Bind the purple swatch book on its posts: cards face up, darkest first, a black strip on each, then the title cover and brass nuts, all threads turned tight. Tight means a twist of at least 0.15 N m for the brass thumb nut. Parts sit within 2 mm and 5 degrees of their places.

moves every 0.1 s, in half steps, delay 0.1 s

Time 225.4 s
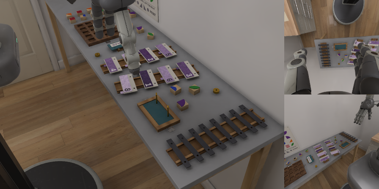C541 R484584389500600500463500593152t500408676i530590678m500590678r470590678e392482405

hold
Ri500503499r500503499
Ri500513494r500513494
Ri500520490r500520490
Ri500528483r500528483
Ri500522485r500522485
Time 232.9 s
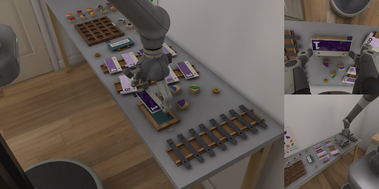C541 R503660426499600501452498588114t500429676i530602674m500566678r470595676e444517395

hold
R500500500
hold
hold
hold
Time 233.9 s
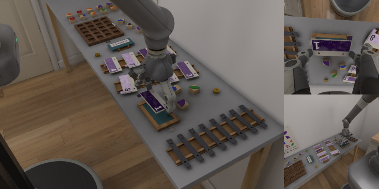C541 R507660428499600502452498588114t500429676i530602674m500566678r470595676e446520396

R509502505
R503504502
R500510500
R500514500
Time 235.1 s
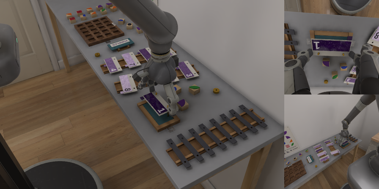C541 R508664429499600502452498588114t500429676i530602674m500566678r470595676e449523397

R500516500
R502532501
R502534501
R500526500
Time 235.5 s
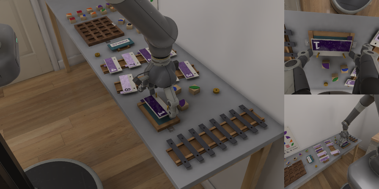C541 R509670429499600502452498588114t500429676i530602674m500566678r470595676e451526397

R498514499
hold
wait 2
Rt500510501i500503498m500485500
Rt500499500i500501500m500500501
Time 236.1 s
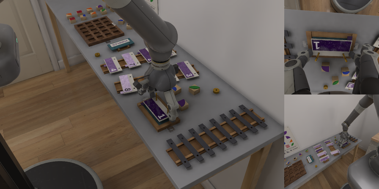C541 R508671429499600502452498588114t500429676i530602674m500566678r470595676e452527397

Rt500498500m500501500
Rt500497500m500502500
Rt500496501m500503500
Rt500493501i500506496m500509500r500508496
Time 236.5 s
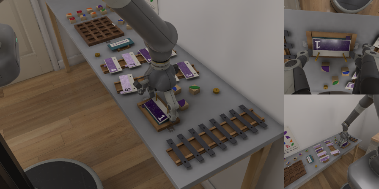C541 R508671429499600502452498588119t500426676i530603673m500569678r470595676e452527397

Rt500493500i500514491r500517491
Rt500496500i500517488r500520488
R500488500t500500499i500512491r500519487
R500468500i500509492r500513490
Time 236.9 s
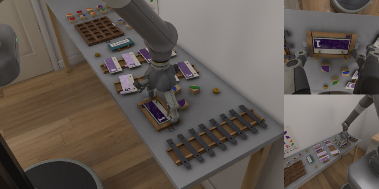C541 R508670429499600502452498588134t500420676i530618663m500577679r470614665e451527397

R501446498t500500499i500506495r500509492
R503426495t500499500r500505495
R517430478i500503498r500503497
R539456451499502502500
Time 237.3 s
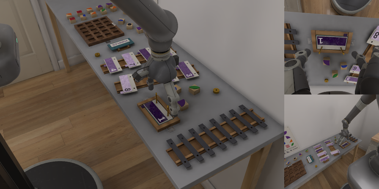C541 R509658428500600502452498588134t500420676i530624657m500577678r470623658e445519396

R557484429
R562498423i500501499r500501500
R561504422i500502498
R560504423
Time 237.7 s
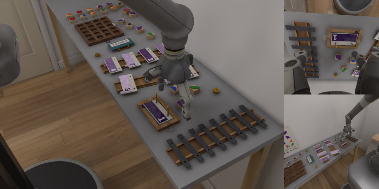C541 R521654413499600502453498588134t500419676i530623659m500577678r470625656e447525389

R560510423498502499500
R560518426
R552530437
R538546453
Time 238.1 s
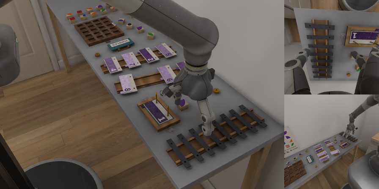C541 R534657396499600502453498588134t500419676i530623659m500577678r470625657e452537385

R524552470e516552488
R511542488i500503497e509536492
R501526498
hold
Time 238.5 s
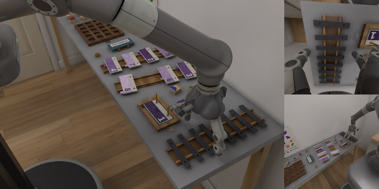C541 R538667390499600502453498588134t500419676i530623659m500577678r470625657e455546383

hold
R500500500
hold
R499508502t500503500i500502498m500498500
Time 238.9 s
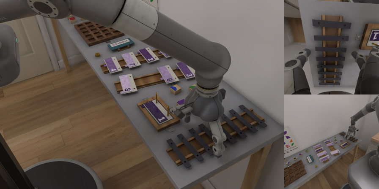C541 R538668390499600501453498588134t500419676i530622659m500577678r470625657e455546383

R499524502t500506501i500500499m500492501r500498502
R499534502t500502500i500502498m500498500r500499500
R499532502t500506501i500501499m500492501r500498502
R500520500t500499500i500505496m500503499r500502498
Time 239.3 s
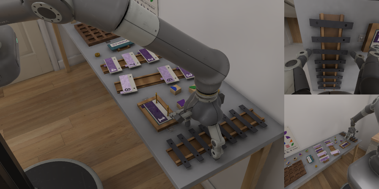C541 R538674391499600501453498588126t500423676i530620661m500572679r470621660e456550384

Rm500504499
hold
Ri500504496
Ri500503497
Rt500509500i500502498m500491500r500502498
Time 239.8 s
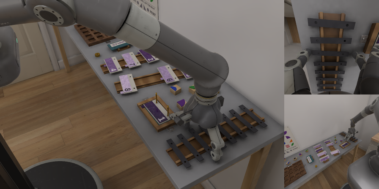C541 R538675391499600501453498588130t500422676i530622659m500576678r470623659e457550384

Rt500503500m500497501
Rt500506501i500500499m500491502r500500499
Rt500503500i500503497m500496500r500503497
Rt500506499m500498499
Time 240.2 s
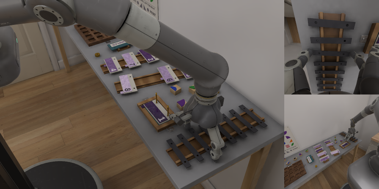C541 R538675391499600501453498588117t500428677i530620661m500569679r470620661e457550384

Rt500499500i500505496r500505496
Rt500503501i500501499m500491501r500501499
Rt500507502i500497503m500481502r500496503
R499490502t500511502i500492506m500481502r500492506
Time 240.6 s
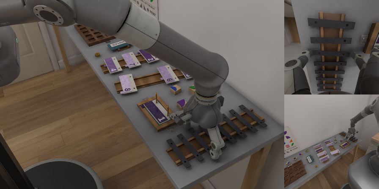C541 R538675391499600501453498588115t500428677i530621660m500567679r470621660e457550384

R500476500t500515500i500492506m500479500r500492506
R498452503t500516500i500492506r500492506
R493428508i500492505r500492505
R481422526500498500500t500515501i500492505r500492505
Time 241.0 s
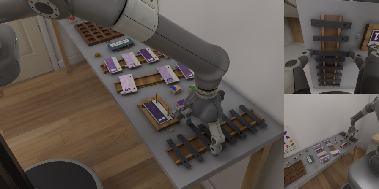C541 R537665391500600501453499588114t500429676i530611668m500567678r470611668e454543384

R460438551t500514501i500492505r500492505
R443462571i500492505r500492505
R436486581i500492505r500492505
R431500585e484458521
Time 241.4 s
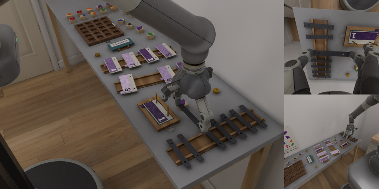C541 R526656406500600501453499588114t500429676i530601674m500567678r470601674e449528388

R431504585501498503500
R436506581
R440510577
R452514560
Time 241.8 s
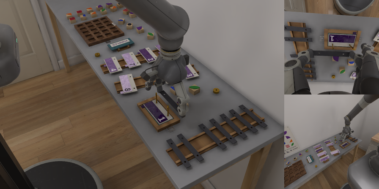C541 R512657424499600501452499588114t500429676i530599675m500567678r470598675e446521395

R469520538
R486518517
hold
hold
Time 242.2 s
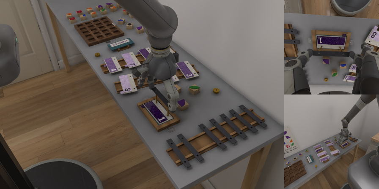C541 R508661429499600501452499588114t500429676i530598675m500567678r470598675e447521397

hold
R500500500
hold
R501502498
R501506498
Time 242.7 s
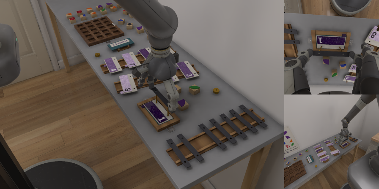C541 R508661429499600501452498588114t500429676i530598675m500567678r470598675e447521397

R501512498
R500516500
R500514500501498498500
R500512500
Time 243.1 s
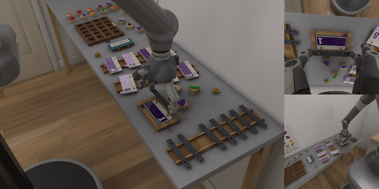C541 R508664429499600502451498587114t500429676i530598675m500567678r470598675e448523397

R498508499500500500500
hold
hold
hold
R500514500
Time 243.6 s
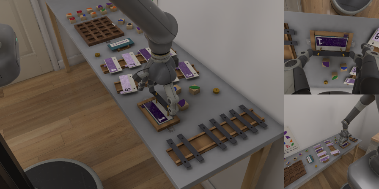C541 R508665429499600502451498587114t500429676i530598675m500567678r470598675e449523397

R500530500
R500534500
R500526500
R500514500
